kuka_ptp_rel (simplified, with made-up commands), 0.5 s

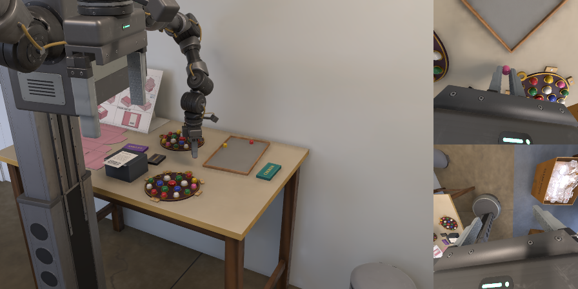R joints -13 137 16 107 -71 43 127, 414 -479 591, 0 0 -100, 0 -100 0, 110. L joints -1 76 -61 117 -34 -38 -48, 172 452 60, 0 0 -100, 45 -89 0, 16. Torso joints 913. Base. Camera 687 -928 779, -27 87 -42, 96 30 0

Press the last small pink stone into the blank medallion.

L: PTP_REL {A1 -6.88, A2 -9.02, A3 -7.61, A4 8.89, A5 13.13, A6 -20.35, A7 -12.74}
L: GRIP(0.2)
